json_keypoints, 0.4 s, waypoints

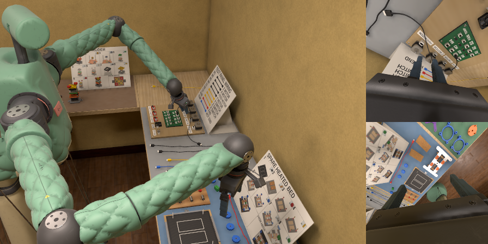R 729 -596 434, 0 0 -100, -65 -76 0, 110. L 776 368 160, 34 22 -91, -54 84 0, 25. Base. Camera 423 -1307 1246, 17 81 -56, 98 -19 2
{"right": {"points": [729.2, -596.2, 553.7, 771.1, -546.3, 433.8, 687.2, -645.6, 433.6]}, "left": {"points": [734.5, 341.1, 269.9, 763.7, 386.7, 160.6, 787.7, 349.1, 160.4]}, "base": [0.0, 0.0, 0.000]}

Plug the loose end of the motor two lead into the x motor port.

{"right": {"points": [728.6, -595.7, 553.7, 770.5, -545.9, 433.8, 686.6, -645.2, 433.7]}, "left": {"points": [716.9, 332.1, 231.5, 790.7, 353.2, 136.6, 789.7, 308.6, 136.5]}}
